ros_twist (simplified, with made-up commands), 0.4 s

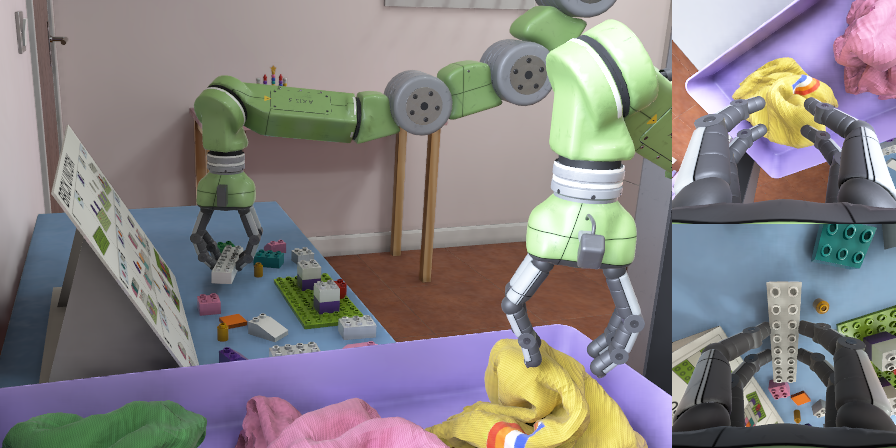R 600 -412 43, 0 0 -100, -85 53 0, 25, tips 18 -19 146, 18 21 146, -18 21 146, -18 -20 146. L 539 244 150, 0 0 -100, 71 -71 0, 42, tips 18 29 147, 18 -29 147, -18 -29 147, -18 29 147. Base. Camera 1063 673 460, -50 -81 -29, -85 52 3

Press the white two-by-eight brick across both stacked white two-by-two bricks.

right_twist: {linear: {x: -0.090, y: 0.130, z: 0.105}, angular: {x: -0.01, y: -0.01, z: 0.31}}
right_gripper: {position: 0.010}
right_thumb: {thumb_x: 0.000, thumb_y: -0.001, thumb_z: 0.002}
right_index: {index_x: 0.000, index_y: 0.000, index_z: 0.000}
right_middle: {middle_x: 0.000, middle_y: 0.000, middle_z: 0.000}
right_ring: {ring_x: 0.000, ring_y: -0.001, ring_z: 0.002}
left_twist: {linear: {x: 0.000, y: 0.000, z: 0.000}, angular: {x: 0.00, y: 0.00, z: 0.00}}
left_gripper: {position: 0.042}
left_thumb: {thumb_x: 0.000, thumb_y: 0.000, thumb_z: 0.000}
left_index: {index_x: 0.000, index_y: 0.000, index_z: 0.000}
left_middle: {middle_x: 0.000, middle_y: 0.000, middle_z: 0.000}
left_ring: {ring_x: 0.000, ring_y: 0.000, ring_z: 0.000}
cmd_vel: {linear: {x: 0.000, y: 0.000}, angular: {z: 0.000}}
